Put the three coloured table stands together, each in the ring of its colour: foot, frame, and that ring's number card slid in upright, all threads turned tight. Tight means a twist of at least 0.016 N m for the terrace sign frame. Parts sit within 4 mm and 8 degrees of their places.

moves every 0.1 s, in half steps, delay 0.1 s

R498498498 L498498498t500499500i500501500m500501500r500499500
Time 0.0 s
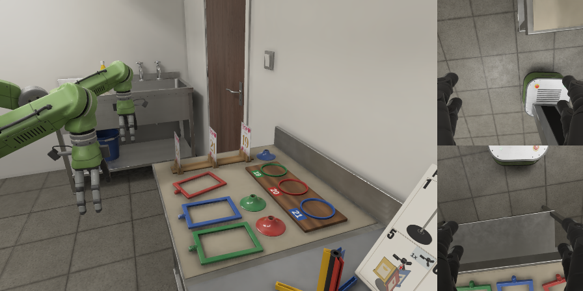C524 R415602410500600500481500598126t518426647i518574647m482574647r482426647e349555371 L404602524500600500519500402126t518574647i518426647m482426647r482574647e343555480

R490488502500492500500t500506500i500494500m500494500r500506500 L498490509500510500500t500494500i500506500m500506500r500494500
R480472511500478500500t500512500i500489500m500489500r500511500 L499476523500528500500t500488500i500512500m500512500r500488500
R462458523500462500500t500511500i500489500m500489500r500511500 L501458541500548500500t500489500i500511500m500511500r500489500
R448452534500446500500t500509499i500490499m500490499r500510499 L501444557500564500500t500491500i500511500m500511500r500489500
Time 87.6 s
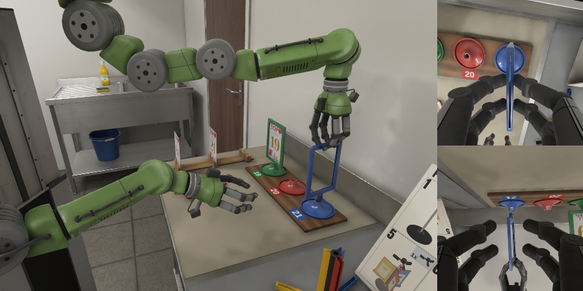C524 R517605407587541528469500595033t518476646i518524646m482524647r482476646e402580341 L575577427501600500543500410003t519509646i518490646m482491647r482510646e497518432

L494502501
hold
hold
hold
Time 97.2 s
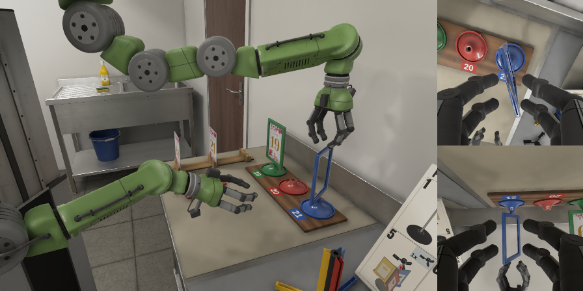C524 R517605407587541528469500595033t518476646i518524646m482524647r482476646e402580340 L575575427499600500556500417027t519521647i518478646m482478647r482522646e498517432

L498518498t500495500i500505500m500505500r500495500
L498510498500502498500t500495500i500505500m500505500r500496500
L498502498500504500500t500495500i500505500m500505500r500495500
L496498499500506500500t500495500i500505500m500505500r500495500
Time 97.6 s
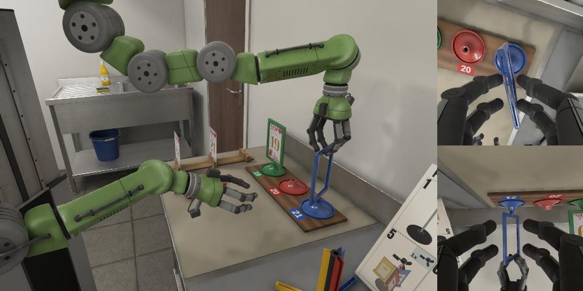C524 R517605407587541528469500595033t518476646i518524646m482524647r482476646e402580341 L575580427500600500555500417014t519514647i518484647m482485647r482516646e498520432

L496496499500510500500t500495500i500505500m500505500r500495500
L496498499500520500500t500495500i500505500m500505500r500495500
L496498499500532500500t500500499i500500499m500503500r500499500
Re502498502 L496498499500552498500t500491495i500513494m500512494r500488494e502516500
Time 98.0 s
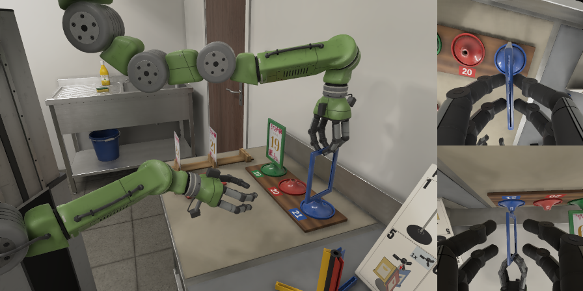C524 R517605407587541528469500595033t518476646i518524646m482524647r482476646e402580340 L575580427499600500548500412006t519510647i518488647m482489647r482512647e498520432

L498500498500570498500t500483491i500525487m500523487r500476487
L498502498500588500500t500477487i500533481m500531480r500469481
L496500499500602500500t500478488i500531482m500530482r500470482
L496500499500610500500
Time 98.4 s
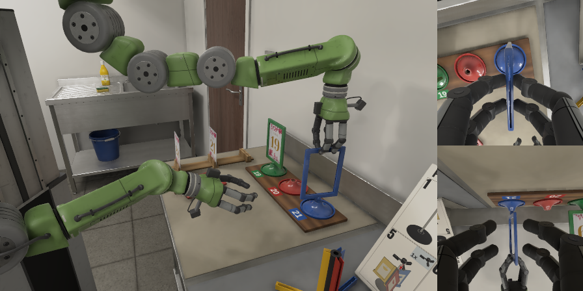C524 R517605407587541528469500595033t518476646i518524646m482524647r482476646e402580341 L575580427499600500500500400003t519508646i518489646m482491646r482510646e498523432

Re502498502 L496502499500612500500r500470483e504522499
L496502499500612500500
L496504501500610500500
L498504500500610500500
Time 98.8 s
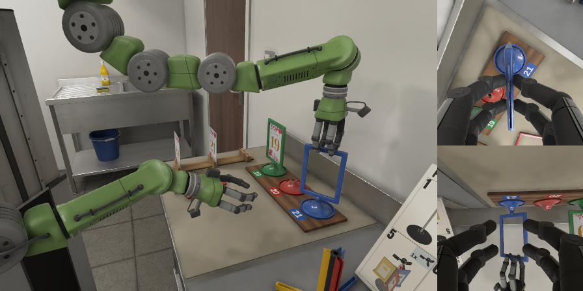C524 R517605407587541528469500595033t518476646i518524646m482524647r482476646e402579341 L575580427500600500426500432003t519508646i518489646m482491646r482510646e498527432

L498504500500610500500
L496504501500612500500
L496504501500612500500
L496504501500610500500
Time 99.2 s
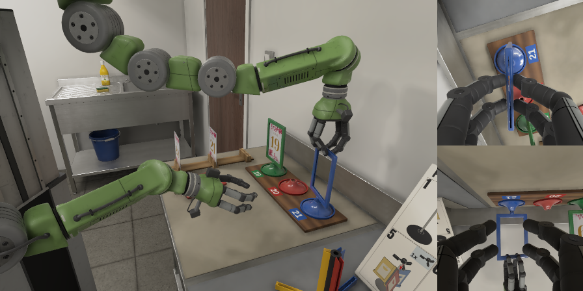C524 R517605407587541528469500595033t518476646i518524646m482524647r482476646e402579341 L575580427500600500400500508003t519508646i518489646m482491646r482510646e499529432

L496504501500610502500
L498504500500610502500
L498504500500610500500
L498504500500610500500
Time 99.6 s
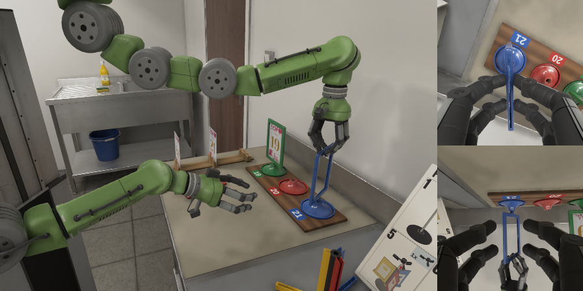C524 R517605407587541528469500595033t518476646i518524646m482524647r482476646e402579341 L575581427499600500438500579003t519508646i518489646m482491646r482510646e499530432

L496504501500612500500
L496504499500612500500
L498504498500610500500
L498504498500610498500
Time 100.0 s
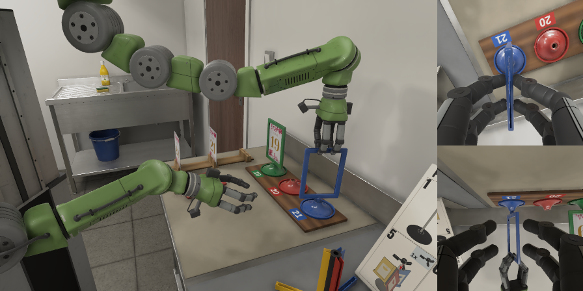C524 R517605407587541528469500595033t518476646i518524646m482524647r482476646e402579341 L575581427499600500516500599003t519508646i518489646m482491646r482510646e499532432

L498504498500610498500
L496504499500610500500
L498504498500612500500
L498504498500612500500
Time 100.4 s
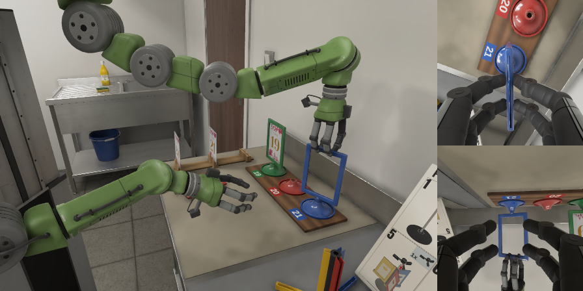C524 R517605407587541528469500595033t518476646i518524646m482524647r482476646e402579341 L575581427500600500583500556003t519508646i518489646m482491646r482510646e499533432

L498504498500610500500
L496504499500610500500
L496502499500608500500
L498502498498592500500
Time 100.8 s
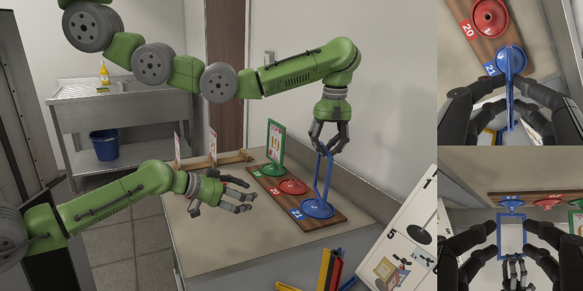C524 R517605407587541528469500595033t518476646i518524646m482524647r482476646e402579341 L575581427500600500599500487003t519508646i518489646m482491646r482510646e499533432

L498502498498572500500
L496502499500540500500
L496502499
L496502499500502500500
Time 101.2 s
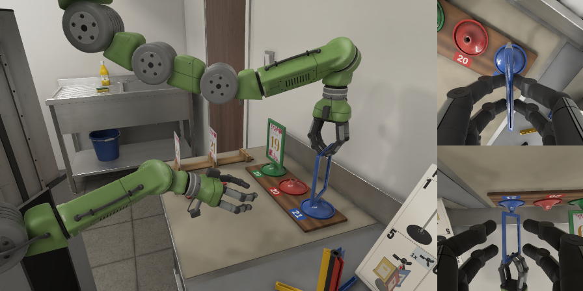C524 R517605407587541528469500595033t518476646i518524646m482524647r482476646e402579341 L575581427499600500572500431003t519508646i518489646m482491646r482510646e500533432

hold
hold
Lt500484492i500524488m500523488r500477489
L498500498t500494498i500509497m500508497r500492497
L498498498t500501500i500499500m500499500r500501500
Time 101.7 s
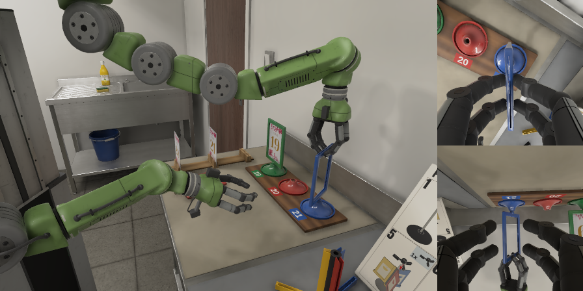C524 R517605407587541528469500595033t518476646i518524646m482524647r482476646e402579341 L575581427500600500571500429004t519508646i518489646m482491646r482510646e499534432

L496496499t500501500i500499500m500499500
L496490499500494500500t500502499i500499499m500499499r500501499
L496478499500486500500t500502499i500498499m500499499r500502499
L498466498500464498500t500506500i500495500m500494500r500505500
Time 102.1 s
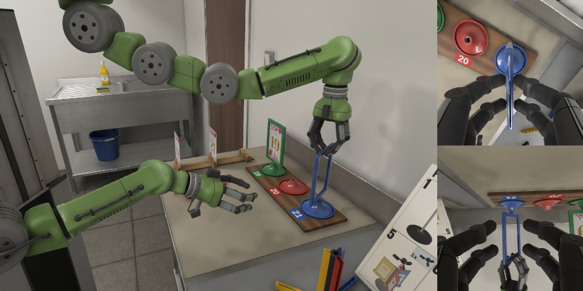C524 R517605407587541528469500595033t518476646i518524646m482524647r482476646e402579341 L575580427499600500573501432009t519511646i518487646m482488646r482513646e500533432

L496464499500440500500t500511500i500489500m500488500r500511500
L496476499500414500500t500510501i500492501m500490501r500509501
L496490499500396500500
L496498499500388500500
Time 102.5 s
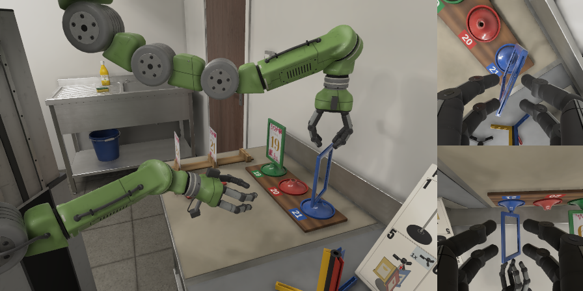C524 R517605407587541528469500595033t518476646i518524646m482524647r482476646e402579340 L575574427500600500597500476028t519522647i518478647m482478646r482522646e500530432

L498498498500386500500i500499500m500499500
L498498498500386500500
L496498499500386502500
L496498499500386502500e500488500
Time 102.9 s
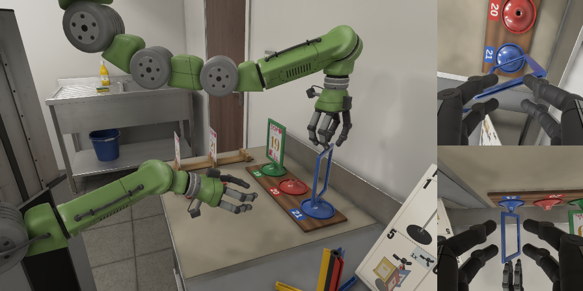C524 R517605407587541528469500595033t518476646i518524646m482524647r482476646e402579341 L575575427500600499583500556030t519523647i518477647m482477647r482523646e500529432

L496496499502384500500
L496498499502386500500
R496500501498500502500 L496498499500386500500
R490504510495498507500 L496498499500386500500e502490500
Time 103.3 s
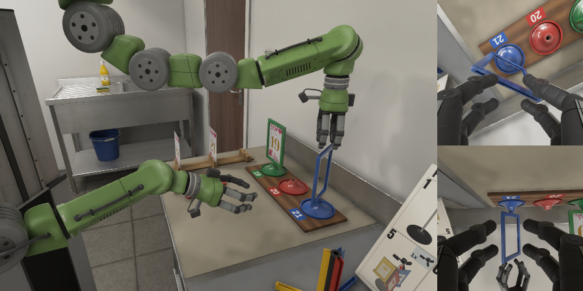C524 R517605407587541528469500595033t518476646i518524646m482524647r482476646e402579341 L575575427500600500512500599030t519523647i518477647m482477647r482523646e499526432

R481506525493496514500 L498498498500386500500
R469512538489494523500 L498498498500386500500
R462516550484492530500 L496498499500386500500
R459516554483490535500 L496498501500386500500
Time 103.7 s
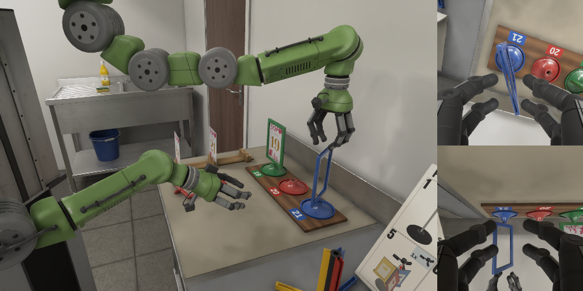C524 R512608413580554527466502594033t518476646i518524646m482524647r482476646e404578343 L575575427500600500433500574030t519523647i518477647m482477647r482523646e499523432

R459518554482490537500 L496498499500386500500
R459518556481490535500 L496496499500386500500
R459518556483490535500e525486531 L496498499500386500500e500488500
R459518554484490536500e521488528 L496498499502386500500e502500500
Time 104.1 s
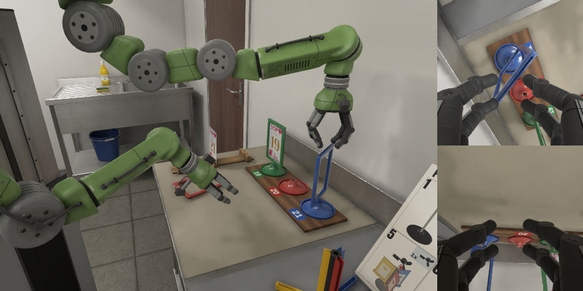C524 R503613425561575524459505591033t518476646i518524646m482524647r482476646e412575352 L575574427499600500400499499030t519523647i518477647m482477647r482523646e498518432

R459520556482492537500e547472565 L495498497502386500500e502504500
R461520556480492537500e549464573 L497498497500384500500e502498500
R459520556482490537500e547460572 L498498498500384500500e502500502
R459520554484490536500 L496498501500386500500
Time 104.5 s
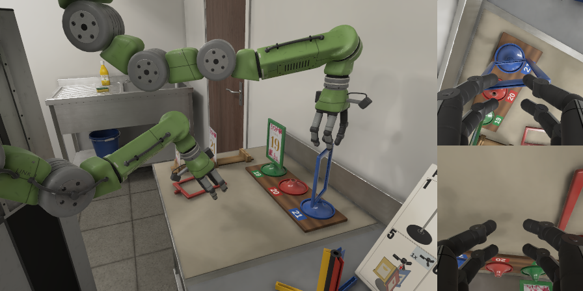C524 R495618436541589517452505588033t518476646i518524646m482524647r482476646e421570365 L575575427499600500427499431030t519523647i518477647m482477647r482523646e498518432

R459518556483490535500 L496496499502386500500e500498500
R459520554483492535500e546446578 L495496497502386500500
R460518552485492532500 L497496497500390500500
R469512544488492527500 L498496498500404500500
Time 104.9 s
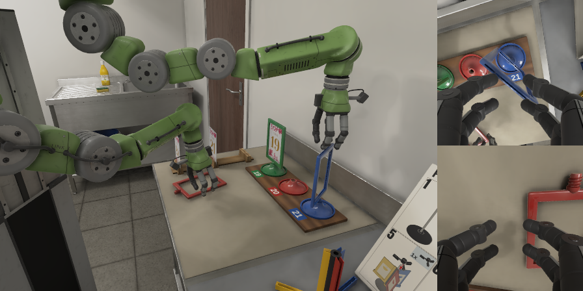C524 R485623449512599505445502583033t518476646i518524646m482524647r482476646e431561381 L575574427500600500514500401030t519523647i518477647m482477647r482523646e498518432

R476512528490494521500 L494502499500426500500
R487502515496498511500e516474525 L495496497502458500500e502520500
Re508490508
L495498497500498500500
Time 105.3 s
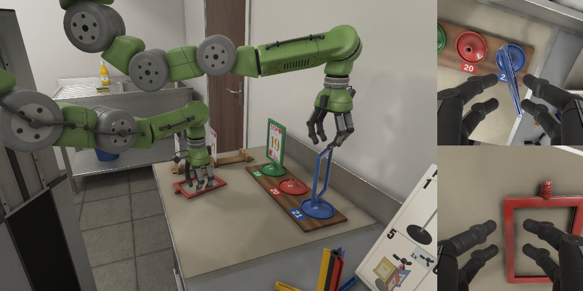C524 R481625455500600500442500581033t518476646i518524646m482524647r482476646e437550392 L575575427500600500555500417030t519523647i518477647m482477647r482523646e498516432

R497496497
hold
hold
hold
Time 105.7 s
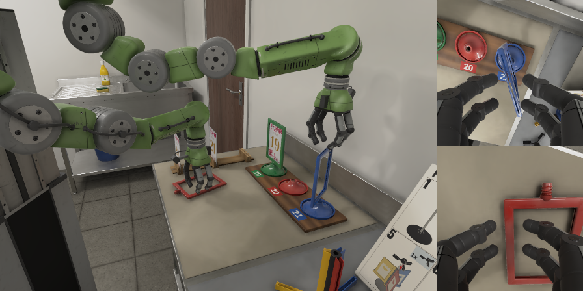C524 R480625455500600500442500581033t518476646i518524646m482524647r482476646e437550392 L575575427500600500556500417030t519523647i518477647m482477647r482523646e498517432

R498506498t500504500i500495500m500495500r500505500 L496514499t500494500i500505500m500505500r500495500
R499516496 L495528497
R499524496t500504500i500495500m500495500 L495530497t500494500i500505500m500505500r500495500
R500526498t500504500i500495500m500495500r500505500 L497518497500502498500t500494500i500505500m500505500r500495500
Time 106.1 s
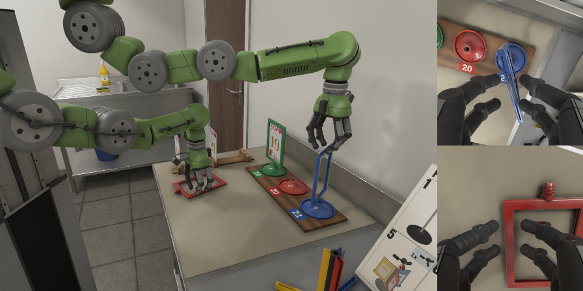C524 R480627455500600500442500581027t518479646i518521647m482521647r482479646e437551392 L575578427499600500556500417023t519519647i518480647m482480647r482520646e498519432

R498520498t500504500i500495500m500495500r500505500 L496510499t500494500i500505500m500505500r500495500
R496514499t500504500i500495500m500495500r500505500 L496502499500504500500t500494500i500506500m500505500r500495500
R496506499t500504500i500495500m500495500r500505500 L496498499500508500500t500494500i500506500m500505500r500495500
Rt500504500i500495500m500495500r500505500 L496498499500512500500t500494500i500506500m500505500r500495500
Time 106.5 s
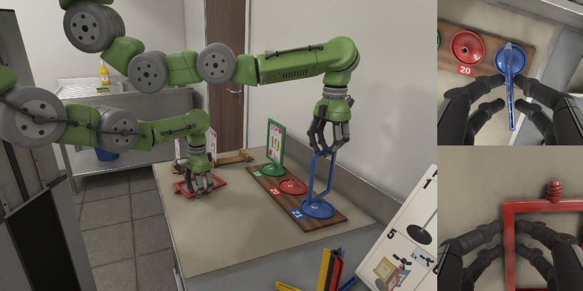C524 R481632455500600500442500581015t518484646i518515647m482515647r482484647e438550393 L575581427500600499554500416008t519511647i518487647m482487647r482514647e498521432

R497504495t500504500i500495500m500495500 L496498499500520500500t500499500i500501500m500505500r500495500
Rt500499500i500500499m500494500r500501500 L498500498500530500500i500501499m500503500r500500499
Rt500504498i500492497m500492497r500508497 L498500498500550500500t500489495i500515493m500512494r500488494
Rt500513494i500480491m500480491r500520491 L498500498500570500500t500480490i500526486m500523487r500476487
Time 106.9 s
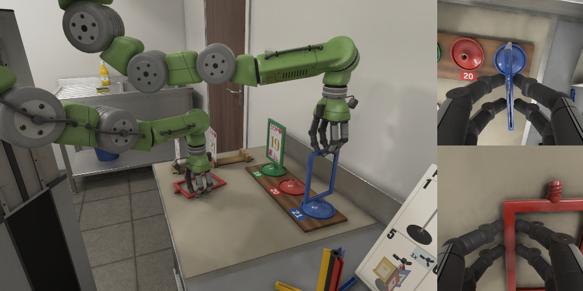C524 R481631455500600501442500581012t518485647i518513647m482513648r482486647e438550393 L575581427500600499537500407007t519510648i518487647m482490647r482512647e498521432

Rt500521490i500470484m500470483r500530483e502496502 L498502498500590500500t499475486i500534480m500530481r500468481e502522500
Rt500522489i500469482m500469482r500531482 L498502498500604500500
R497502495 L496502499500610500500t500477487r500469483
R497498495r500530483 L496502499500610500500i500533481r500470483
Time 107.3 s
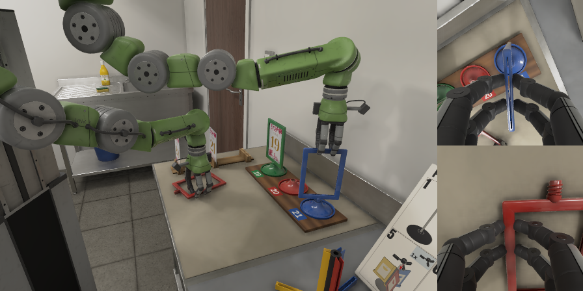C524 R481632455500600500442500581008t518487646i518511646m482512646r482488646e438550393 L575581427499600500470500405003t519507647i518488646m482491646r482510646e498525432

R497492497 L496502499500610500500
R499484496500500498500 L496504499500612500500
R506466490501502494500 L496504499500612500500
R513456477503504485500 L496504501500610500500
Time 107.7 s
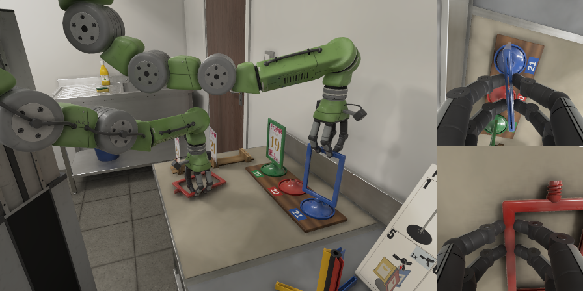C524 R481630454501600500442500582008t518487646i518511646m482512646r482488646e437551392 L575581427500600500409500458003t519507647i518488646m482491646r482510646e498527431

R531456454505510468500 L496504501500610500500e502514502
R548466430506516454500 L496504499500610500500
R558470419509520447500 L496504499500610500500
R559470417508520445500 L496504499500612500500
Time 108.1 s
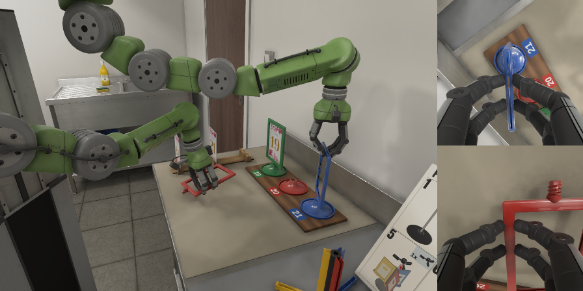C524 R489621444526596503451511586008t518487646i518511646m482512646r482488646e430560381 L575581427500600499407500538003t519507647i518488646m482491646r482510646e499530432

R560470419508520445500 L496504501502612500500
R560470421508520443500 L498504500502610500500
R560472421508520443500 L498504500500610500500
R560474421510520443500 L498504500500610500500
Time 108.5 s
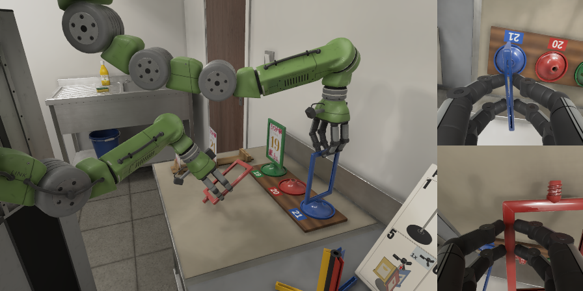C524 R503614427562578502471521593008t518487646i518511646m482512646r482488646e420570365 L575582427500600500465500594003t519507647i518488646m482491646r482510646e499531432

R560474419510520443500 L498504498500610500500
R562472419508520443500 L498504498500610500500
R562472421507520441500 L498504498500612500500
R562474421509520441500 L498504498500612498500
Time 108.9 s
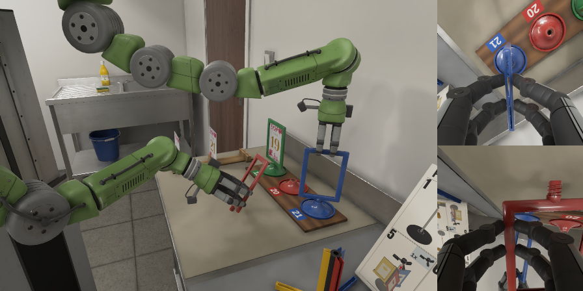C524 R517607409588547495494522597008t518487646i518511646m482512646r482488646e413576354 L575582427499600500545501589003t519507647i518488646m482491646r482510646e499532432

R561474423510518443500 L498504498500610498500
R558476428508518445500 L496504499500610498500
R550480438506516454500 L498504498500612500500
R537484455507510466500 L498504498500612500500
